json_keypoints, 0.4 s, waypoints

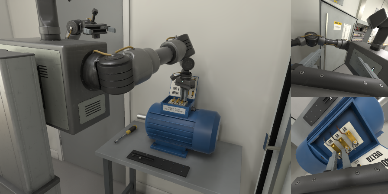R 680 -267 302, 0 0 -100, 38 92 0, 15. L 370 61 673, -46 -89 -7, -88 46 -6, 110. Base. Camera -394 -632 701, 81 47 -33, 51 -86 2
{"right": {"points": [679.7, -266.9, 422.2, 672.9, -282.9, 302.2, 686.5, -250.2, 302.3]}, "left": {"points": [424.8, 166.9, 681.5, 312.2, 90.9, 669.2, 427.0, 30.5, 677.1]}, "base": [0.0, 0.0, 0.000]}

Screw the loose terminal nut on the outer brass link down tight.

{"right": {"points": [679.7, -266.0, 422.3, 687.8, -281.4, 302.3, 671.2, -250.2, 302.4]}, "left": {"points": [424.8, 167.0, 681.3, 312.2, 90.9, 669.0, 427.1, 30.6, 676.9]}}
